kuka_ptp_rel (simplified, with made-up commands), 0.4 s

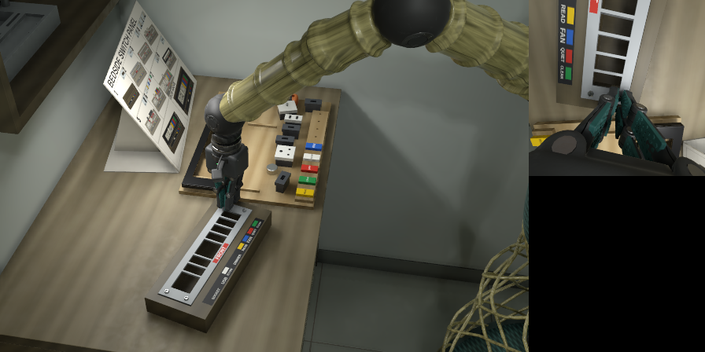R joints 126 -12 -35 103 54 -45 83, 723 -409 846, 1 1 -100, 63 -78 0, 7. Torso joints 583. Base. Camera 1052 650 1868, -28 -70 -65, -93 36 0

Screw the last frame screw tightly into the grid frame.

PTP_REL {A1 -0.32, A2 -0.56, A3 -0.40, A4 -0.03, A5 0.23, A6 -0.58, A7 10.20}
GRIP(0.0)
